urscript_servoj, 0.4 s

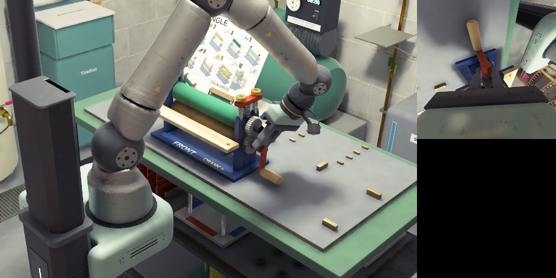R joints 16 29 -7 108 19 74 63, 422 -89 108, -33 42 -85, -93 2 37, 21. Torso joints 525. Base. Camera -645 -963 904, 62 61 -50, 71 -70 2
servoj([0.2858, 0.5001, -0.1173, 1.8814, 0.3279, 1.2882, 1.0936])
rq_move(207)
set_torso([0.525])
set_base([0.000, 0.000, 0.0000])

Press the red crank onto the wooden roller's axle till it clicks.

servoj([0.2953, 0.5063, -0.1186, 1.8742, 0.3322, 1.2977, 1.0834])
rq_move(254)
set_base([0.000, 0.000, 0.0002])
